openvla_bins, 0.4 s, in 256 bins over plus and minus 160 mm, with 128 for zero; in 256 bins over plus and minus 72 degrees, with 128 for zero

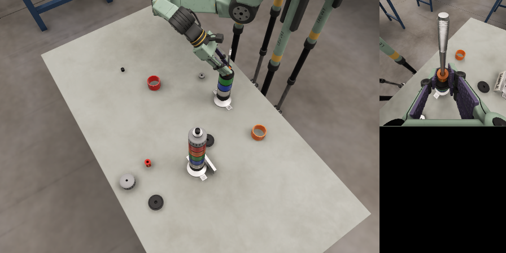R 138 -222 1110, 67 54 51, -35 84 -42, 23. Base. Camera 1117, -1 -45 -89

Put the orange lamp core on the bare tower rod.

128 128 129 128 128 128 90 128 128 128
